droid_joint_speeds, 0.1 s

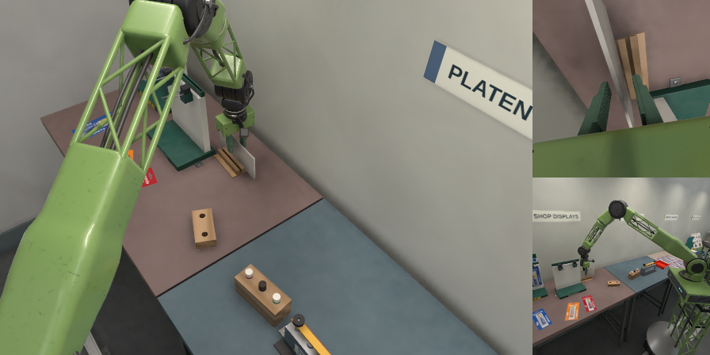R joints 15 60 88 0 32 128, 933 -234 878, 0 0 -100, -59 81 0, 36. Torso joints 795. Base. Camera -131 -332 1844, 70 0 -72, 2 -100 1

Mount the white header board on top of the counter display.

[0.00, -0.01, 0.00, 0.00, 0.01, 0.00, 1.00, -0.001, 0.000, 0.000, 0.00]
